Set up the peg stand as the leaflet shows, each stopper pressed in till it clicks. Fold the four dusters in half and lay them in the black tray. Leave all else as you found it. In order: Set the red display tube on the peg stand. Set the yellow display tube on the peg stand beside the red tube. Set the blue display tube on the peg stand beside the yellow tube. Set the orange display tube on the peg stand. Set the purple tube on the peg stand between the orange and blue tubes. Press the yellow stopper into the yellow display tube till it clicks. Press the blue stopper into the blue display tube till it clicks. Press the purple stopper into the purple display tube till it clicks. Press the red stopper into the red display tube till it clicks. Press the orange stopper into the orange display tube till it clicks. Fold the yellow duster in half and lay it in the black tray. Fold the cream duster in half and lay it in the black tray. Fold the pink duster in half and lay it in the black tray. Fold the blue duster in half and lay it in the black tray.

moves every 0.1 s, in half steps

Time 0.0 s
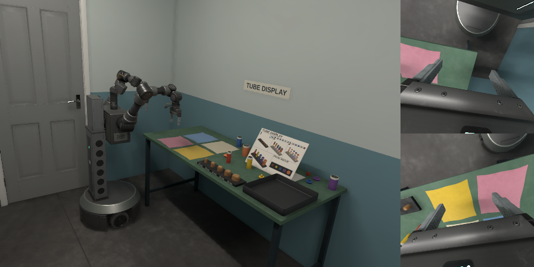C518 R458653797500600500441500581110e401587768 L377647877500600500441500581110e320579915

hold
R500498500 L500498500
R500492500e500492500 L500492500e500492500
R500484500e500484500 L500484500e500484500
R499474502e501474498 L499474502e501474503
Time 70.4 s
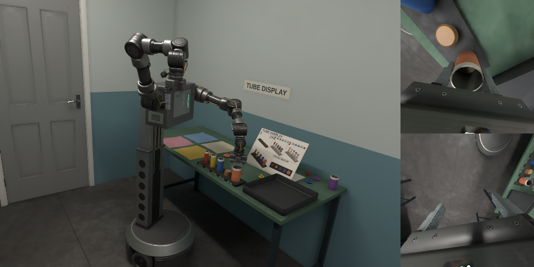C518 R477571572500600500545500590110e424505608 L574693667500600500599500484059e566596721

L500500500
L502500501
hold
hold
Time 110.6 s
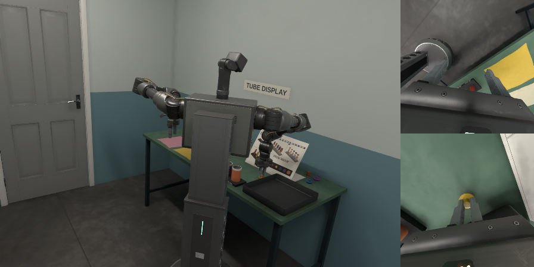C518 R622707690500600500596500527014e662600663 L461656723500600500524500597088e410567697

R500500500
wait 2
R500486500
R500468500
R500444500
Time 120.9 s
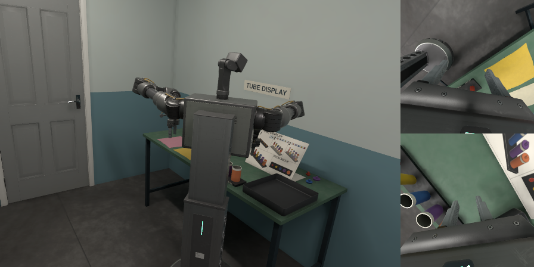C518 R598674702494597524597500524039e656582670 L461656723500600500524500597088e410567696

R600506467507512503500
R598506460504510500500
R597506453503510499500
R594504450500508500500e572496408
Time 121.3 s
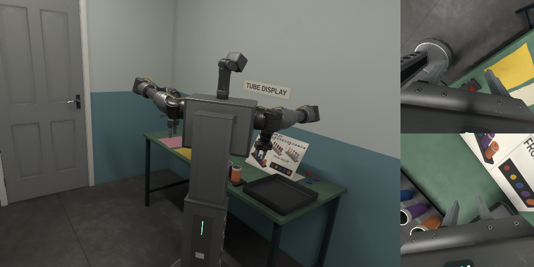C518 R618675694495596529599500516039e673584653 L461656723500600500524500597088e410567696

R593504447500508500500
R591502447500508500500
R592506445500508500500
R593504447500508500500
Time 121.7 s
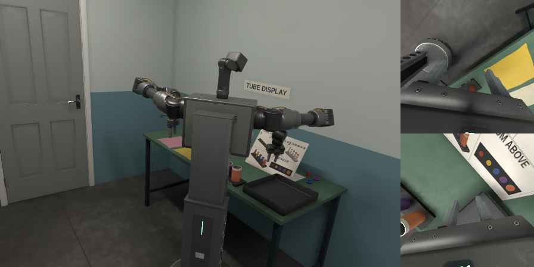C518 R636676684497596529599500511039e685584633 L461656723500600500524500597088e410567697

R593504447500508500500
R591504447500508500500
R592504449498508499500
R594506454500508500500
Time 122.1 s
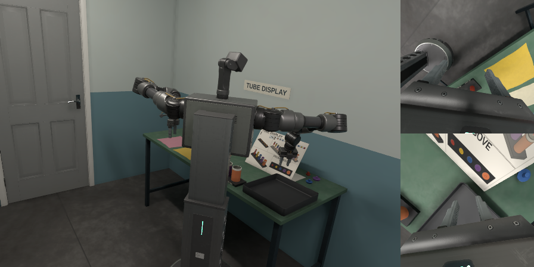C518 R654677673498596529600500506039e692585611 L461656723500600500524500597088e410567697

R596508466502506501500
R597512479504502500500
R601512496507498499500
R600514509507496499500
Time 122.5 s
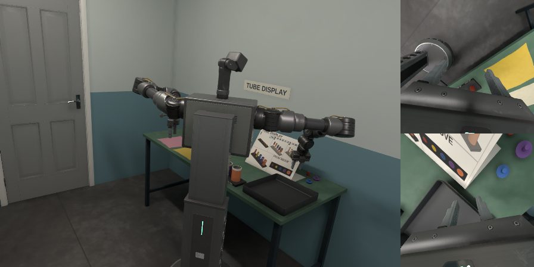C518 R673679669498595531600500504039e693586595 L461656723500600500524500597088e410567697

R602516516508496501500
R602518520508494501500
R601518522509494499500
R599518523509494499500e501500518
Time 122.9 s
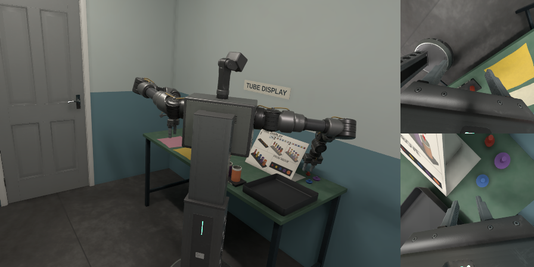C518 R693682672497593536600501508039e693587593 L461656723500600500524500597088e410567697

R580522526509496499500
R560528533507496499500
R532538539
R509542541
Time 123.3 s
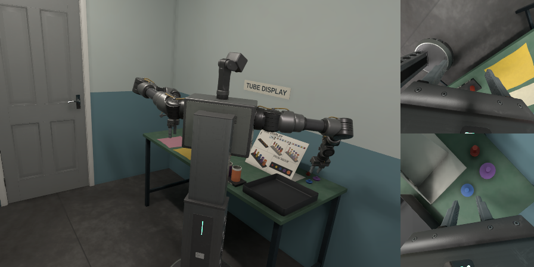C518 R706688678496592540599500511039e693589601 L461656723500600500524500597088e410567696

R495540539
R493536534
R493526527
R494518519
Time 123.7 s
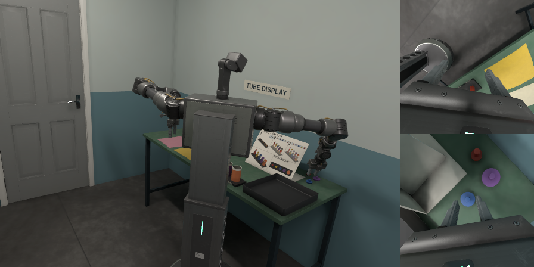C518 R705694685496592540599500511039e692593610 L461656723500600500524500597088e410567696

R496510509
R498504504
hold
hold
hold
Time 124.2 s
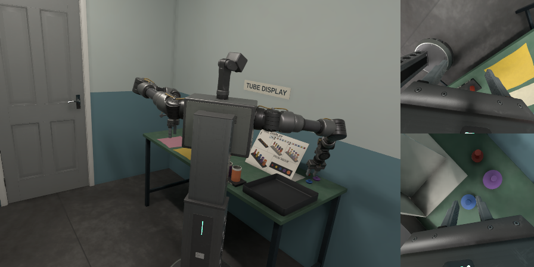C518 R704696687496592540599500510039e691594612 L461656723500600500524500597088e410567696

R500504500
R500512500
R497522501
R497528501502500501500
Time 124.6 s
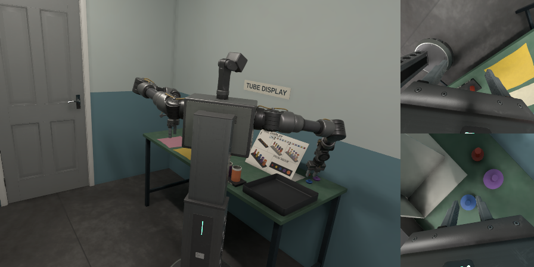C518 R704699687496592540599500510039e691595612 L461656723500600500524500597088e410567696

R497530501
R499528502
R499524502
R498520499
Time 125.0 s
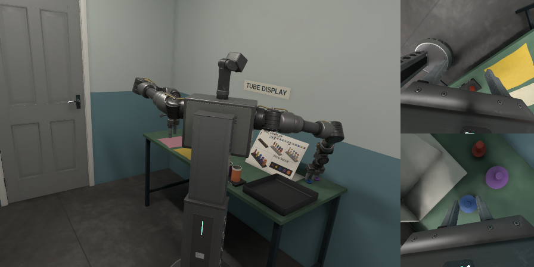C518 R704704687496591541599500510039e690598614 L461656723500600500524500597088e410567696

R500516500
R500510500
R500506500
hold
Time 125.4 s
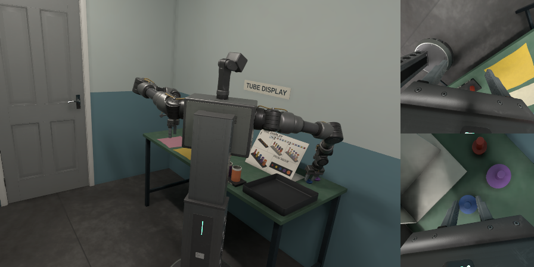C518 R704706687496591541599500510039e690600615 L461656723500600500524500597088e410567696

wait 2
R500500500500500500492
hold
R500500500500500500492
R500498500500500500492
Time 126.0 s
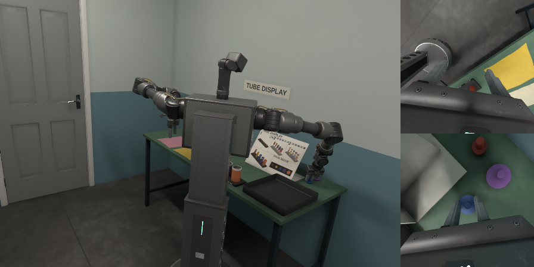C518 R704706687496591541599500510031e689600616 L461656723500600500524500597088e410567696

hold
R500498500500500500492
R501500498500500500492
R501500498500500500492
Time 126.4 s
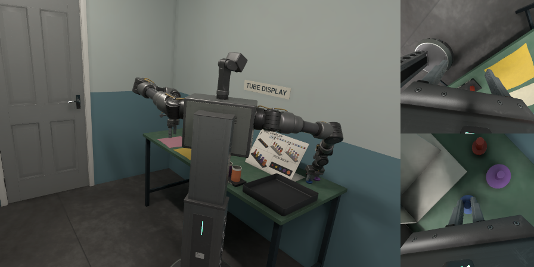C518 R704706687496591541599500510015e690600615 L461656723500600500524500597088e410567696

R500500500500500500492
R500500500500500500493
hold
R500500500500500500494
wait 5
R501488498
R502472494
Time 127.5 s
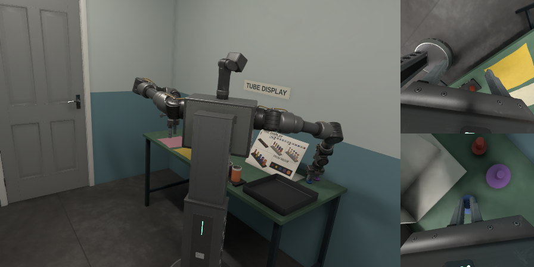C518 R704706687496591541599500510014e690599615 L461656723500600500524500597088e410567696

R506452492
R506440485
R508428469
R508422454
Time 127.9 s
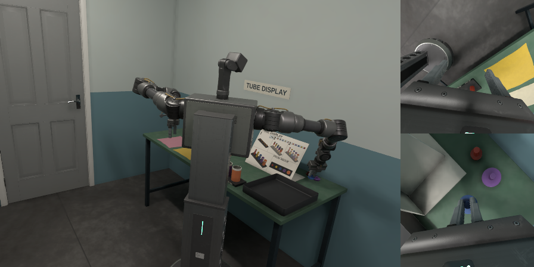C518 R705695684496591541599500510014e692593608 L461656723500600500524500597088e410567696

R495430448497502501500
R474442448496502500500
R442460461494504500500
R419474471492504499500
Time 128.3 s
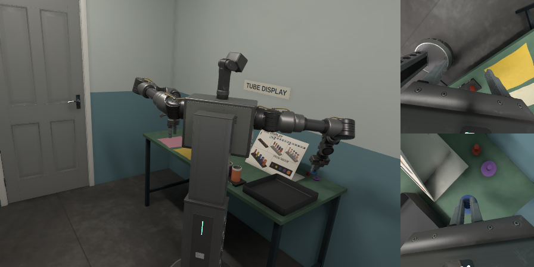C518 R701683674497592539600500509014e693588594 L461656723500600500524500597088e410567697

R402480480491506501500
R397482482491506501500e503488499
R398484480491506501500
R400484481491504501500
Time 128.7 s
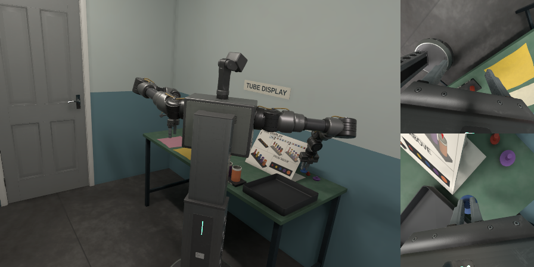C518 R682679670499594534600500505014e693586593 L461656723500600500524500597088e410567697

R401486488491504501500
R400486500491504501500
R404490517494500500500
R405492532497494501500
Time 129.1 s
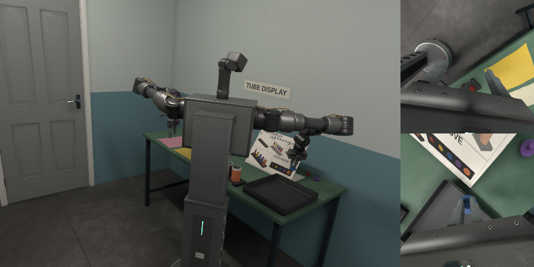C518 R662677670499596529600500502014e693585602 L461656723500600500524500597088e410567697

R408494545500492500500e487492601
R409496549500492500500
R407496553500492500500
R410496552499492502500
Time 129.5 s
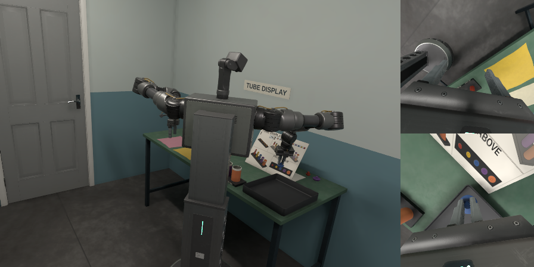C518 R645676679498596529600500508014e689584623 L461656723500600500524500597088e410567697

R406494555499492502500
R410496552500492500500e448490611
R410496552500492500500e442492606
R410496552500492500500e438496600
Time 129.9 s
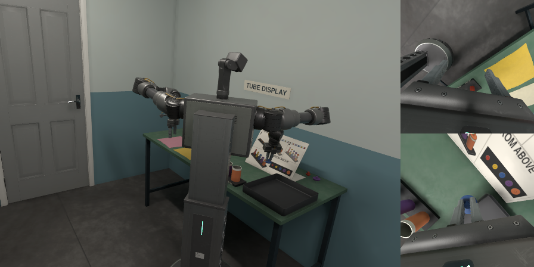C518 R627675689496596528599500513014e679583645 L461656723500600500524500597088e410567697

R408494551500492500500e433500594
R406496546502492501500e429494590
R403494536504492502500e429496579
R401494524504494502500
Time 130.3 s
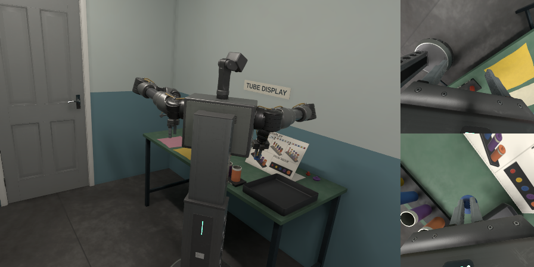C518 R608674698494596529598500518014e665582662 L461656723500600500524500597088e410567697

R400492513506494500500
R398494506506496500500
R394494500506496502500
R394494500506496502500
